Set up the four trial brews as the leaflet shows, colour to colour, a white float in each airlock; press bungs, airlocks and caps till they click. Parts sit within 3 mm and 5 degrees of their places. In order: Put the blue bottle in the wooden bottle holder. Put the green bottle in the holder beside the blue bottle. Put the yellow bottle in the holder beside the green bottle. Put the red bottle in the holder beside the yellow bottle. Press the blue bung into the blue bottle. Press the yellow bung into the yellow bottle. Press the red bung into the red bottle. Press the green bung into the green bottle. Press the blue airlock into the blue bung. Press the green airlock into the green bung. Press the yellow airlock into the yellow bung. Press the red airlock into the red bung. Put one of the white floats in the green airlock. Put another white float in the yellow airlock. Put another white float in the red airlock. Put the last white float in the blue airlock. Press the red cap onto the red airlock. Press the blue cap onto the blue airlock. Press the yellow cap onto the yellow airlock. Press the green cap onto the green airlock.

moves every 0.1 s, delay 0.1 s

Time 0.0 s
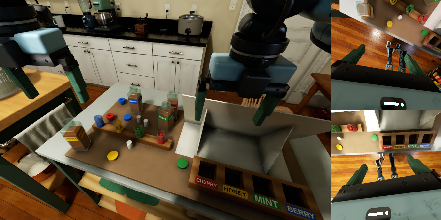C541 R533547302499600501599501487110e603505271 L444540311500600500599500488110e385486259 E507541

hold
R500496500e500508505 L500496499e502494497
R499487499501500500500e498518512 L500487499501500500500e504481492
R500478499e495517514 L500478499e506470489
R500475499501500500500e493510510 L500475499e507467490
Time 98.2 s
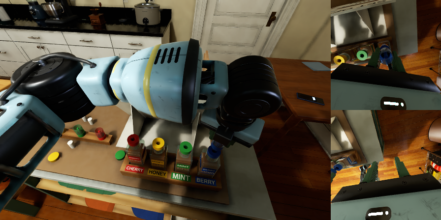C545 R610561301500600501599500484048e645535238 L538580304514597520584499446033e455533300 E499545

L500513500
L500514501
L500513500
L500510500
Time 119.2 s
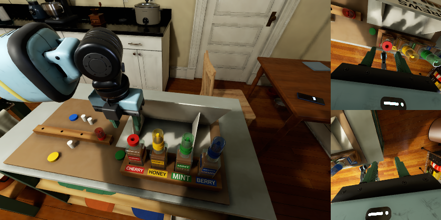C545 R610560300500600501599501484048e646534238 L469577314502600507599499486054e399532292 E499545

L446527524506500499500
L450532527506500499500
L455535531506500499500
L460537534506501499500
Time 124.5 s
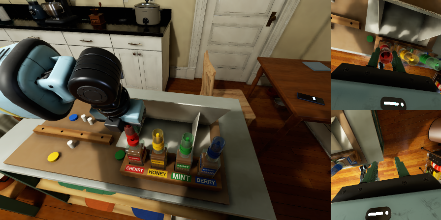C545 R610560301500600501599500484048e645534238 L474580313504597525599499487033e397534291 E499545

L500513500
L500513500
L500512500500500499500
L500511500
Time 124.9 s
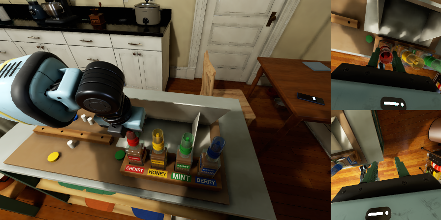C545 R610560301500600501599500484048e645534238 L474586313504597525599499487033e396538291 E499545

L500510500
hold
hold
hold
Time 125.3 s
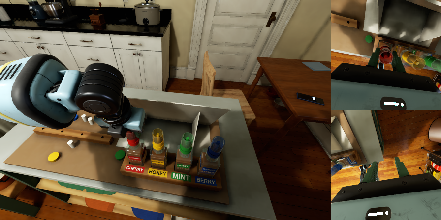C545 R610561301500600501599500484048e645534238 L474586313505597525599499487033e396539291 E499545

L501505500
L501501500499500500512
L501500500
L501499500
L500497500
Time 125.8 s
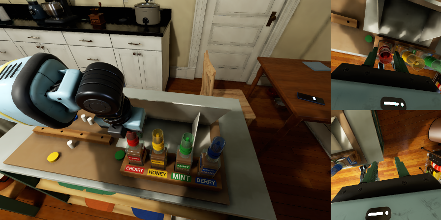C545 R610560300500600501599500484048e645534238 L474586313505597524599499487045e396538291 E499545

L500495500
L500491500e501492500
L500485500e499488499
L499477500
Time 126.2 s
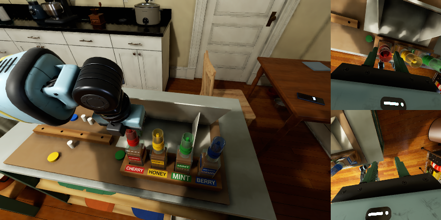C545 R610560300500600501599500484048e646534238 L474583313505597524599498487045e396537291 E499545

L495472501500500500495
L482481504499498501500
L468494508497495501500
L453506512496493500500
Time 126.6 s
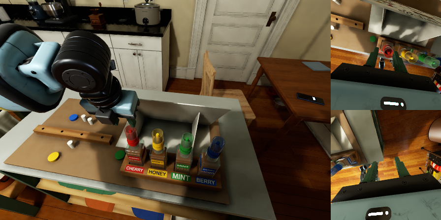C545 R610561301500600501599501484048e645534238 L469574314504597524599499489040e394532289 E499545

L445515514496492500500
L442520516496491500500e465511470
L443521517495491500500e471509472
L446523521495491500500e479510477
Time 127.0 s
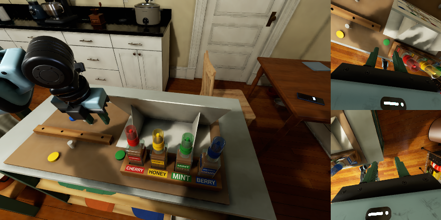C545 R610560300500600501599501484048e646534238 L445580320502598518600498502040e379536278 E499545

L450526525495491501500
L454529531495491500500
L459533535495491500500
L466534539496491500500
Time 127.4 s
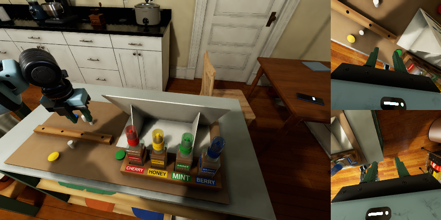C545 R610561301500600501599501484048e646535238 L423592332500600509599498515040e373541271 E499545

L473535542496491499500
L477535543496492499500
L481534542497492500500e527510526
L484531538497492500500
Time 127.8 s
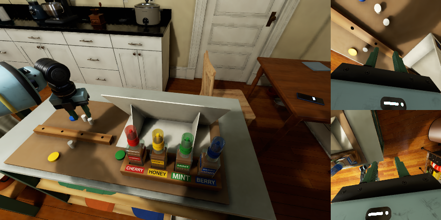C545 R610561301500600501599500484048e646534238 L411608350501600502596499528040e379547277 E499545

L487527534498493500500
L490523527499496500500
L495518517
L499511509
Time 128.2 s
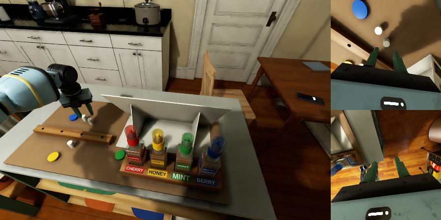C545 R610560300500600501599500484048e645534238 L405619362501600498593500536040e392552287 E499545

L501504505
hold
L501500500
hold
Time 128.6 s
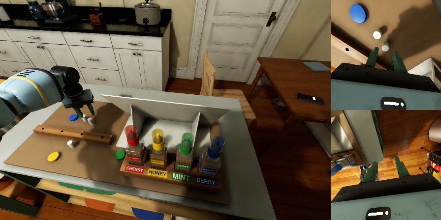C545 R610560301500600501599500484048e645534238 L405621364501600499593499536040e396553289 E499545

hold
L500507500
L499515499
L499518499
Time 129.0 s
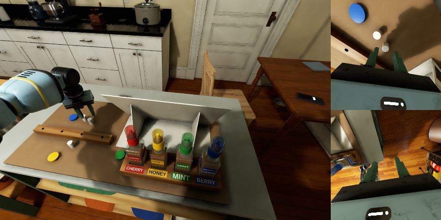C545 R610560301500600501599500484048e645534238 L404623364501600499593500536040e396554289 E499545

L499516500500500500476
L500510500
L500504500
L500501500
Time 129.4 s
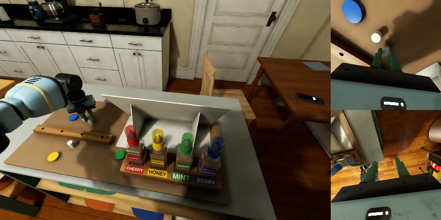C545 R610560301500600501599500484048e645534238 L404629363501600499593500536021e397557289 E499545

hold
L500501500500500500493
L500501500500500500504
L500500500
L500494500
L500485500
L501469499
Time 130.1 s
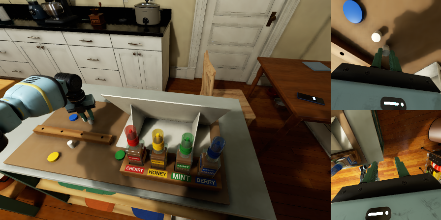C545 R610561300500600501599500484048e646534238 L404627363501600499593500536021e397557289 E499545

L502457496e488477497
L506447493
L511442489
L516444484
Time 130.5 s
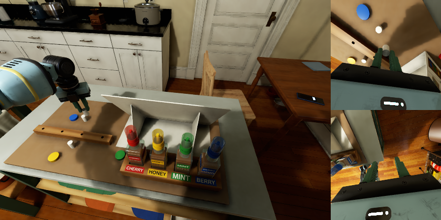C545 R610561301500600501599501484048e646534238 L406607361501600500593499536021e391548288 E499545

L521447479499501500500
L528452473499503500500e488479491
L533458468499505500500e489481490
L537467463499506500500e492486493
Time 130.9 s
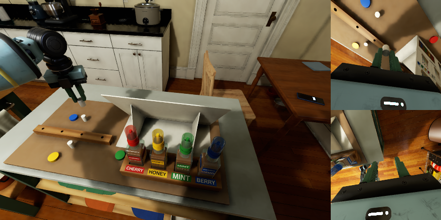C545 R610561301500600501599500484048e646534238 L417585352501600500594500533021e385539283 E499545

L541474461499506499500e495490495
L543481459499505499500e498493498
L545483460500505500500e503493502
L548487461499506500500e509493507
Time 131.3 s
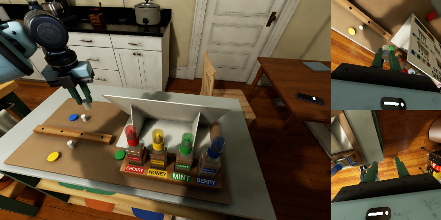C545 R610560300500600501599500484048e646534238 L434573335501600500597500525021e383533281 E499545

L551487463499506499500e515491511
L553489467499505499500
L555490470500505500500
L557493473500506500500
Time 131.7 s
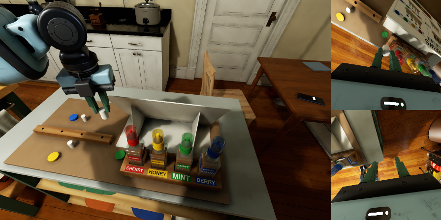C545 R610560301500600501599500484048e646534238 L457568320501600499599500517021e389530285 E499545

L559494477500506499500
L560496482499505499500e548490521
L561498486499505500500e553490519
L562500489500505500500e555494516
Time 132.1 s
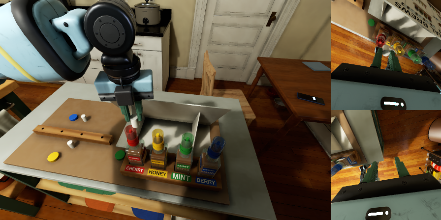C545 R610560300500600501599500484048e646534238 L482566311500600499600500509021e407526295 E499545

L561501491501506499500e556496512
L556501492501506499500e551496507
L548502493500504499500e544496503
L534502495500502499500e532499501
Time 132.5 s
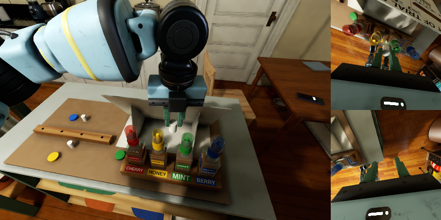C545 R610560301500600501599500484048e645535238 L508566307500600499600500500021e430524300 E499545

L520503497
L509501499
hold
hold
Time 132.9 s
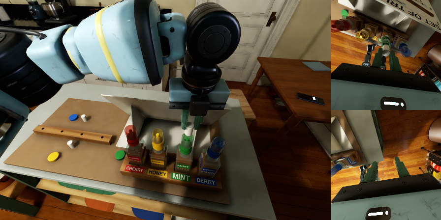C545 R610561301500600501599500484048e646534238 L516567306501600499600499500021e440524300 E499545

hold
L500505499499500500500
L500510498498500500500
L500513499
L500513500
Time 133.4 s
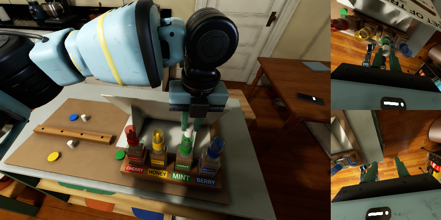C545 R610561301500600501599500484048e645534238 L516569305501600497600499500021e440525301 E499545

L500513500
L500514500
L500513500
L500511500
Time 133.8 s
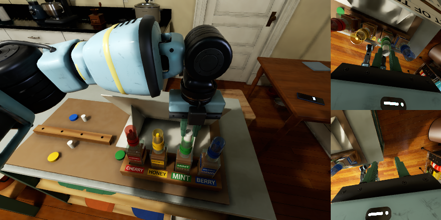C545 R610561301500600501599500484048e645534238 L516575305501600497600499500021e440529301 E499545

L500506500
hold
L500500500
hold
L500500500500500500512
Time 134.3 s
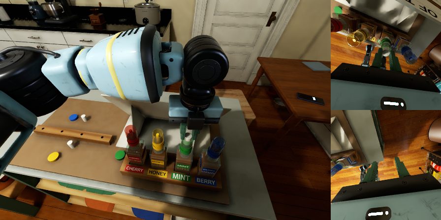C545 R610561301500600501599500484048e645534238 L516578305501600497600499500021e440530301 E499545

hold
hold
hold
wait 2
L499493500
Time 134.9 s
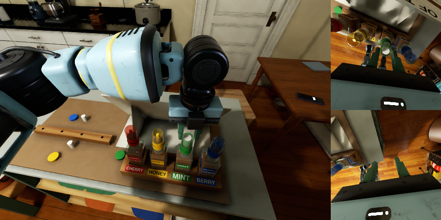C545 R610561301500600501599500484048e645534238 L516578305501600497600499500033e440530301 E499545

L495487499500500500507
L481486495500501500500
L465490490e465494498
L450497486500502500500e450497495
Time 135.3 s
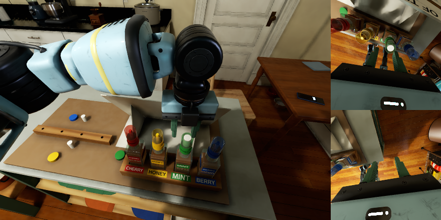C545 R610561301500600501599501484048e645534238 L510573304501600497600499499040e436528301 E499545

L442504485
L438510489499502500500
L437515496499502500500
L439519504500502500500
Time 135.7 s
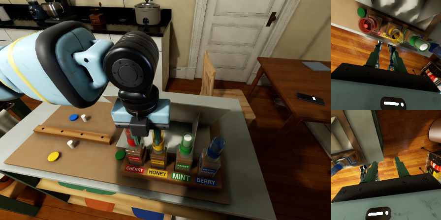C545 R610561301500600501599501484048e645534238 L485575298502600498600498496040e412530297 E499545

L440522510500502501500
L442524514499502501500
L443525517499502500500e456514467
L445527520500502500500e461512466
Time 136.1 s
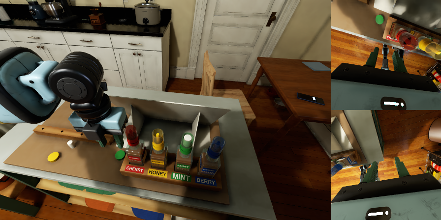C545 R610561301500600501599501484048e646534238 L459585303502600497600498493040e388538286 E499545

L446527522501503500500e468512468
L447528523e474511471
L447529524500502501500e480510475
L448528525500502500500e484508478
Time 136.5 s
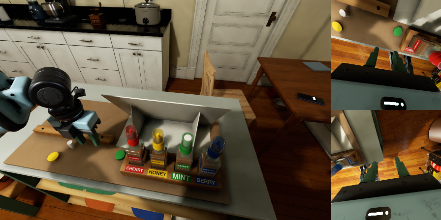C545 R610560300500600501599501484048e646534238 L435597312502600498599498490040e373543271 E499545

L448529525500502500500
L449529525501502500500
L450528525501502500500
L453528523501502501500
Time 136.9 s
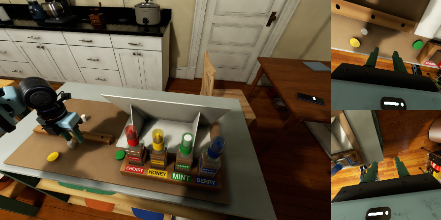C545 R610560300500600501599501484048e646534238 L412610323502600498599498487040e367547263 E499545

L460526520501502501500
L473520514
L486513509500500500500
L495506504
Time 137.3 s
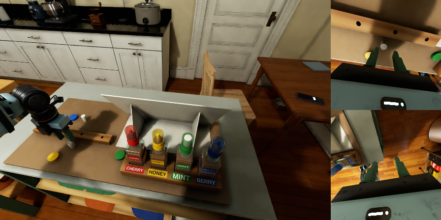C545 R610560300500600501599500484048e646534238 L397620330501600498599498484040e367550262 E499545

hold
L501500500
hold
hold
hold
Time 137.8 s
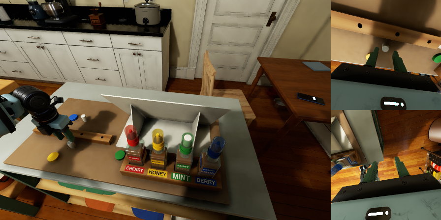C545 R610560300500600501599500484048e645534238 L396621330501600498599498485040e367551262 E499545

hold
L500500501
hold
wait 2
L500506499
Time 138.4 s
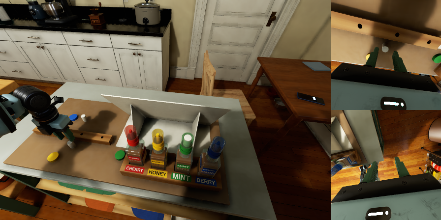C545 R610560300500600501599500484048e645534238 L396621330501600498599498485040e368551262 E499545

L499513497e500501500
L498516497
L499514499500500500476
L500510500
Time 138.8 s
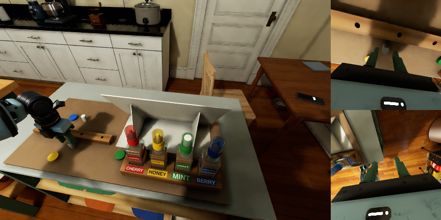C545 R610560300500600501599500484048e645534238 L396626330501600498599498485040e368552262 E499545

hold
L500501500
hold
L500501500500500500493
L500501500500500500504
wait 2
L500494499
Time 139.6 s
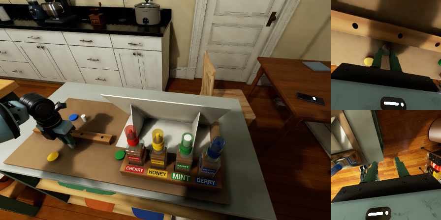C545 R610560300500600501599500484048e645534238 L396628330501600498599499485021e368553263 E499545

L503485498
L514474493
L527467486
L538463480
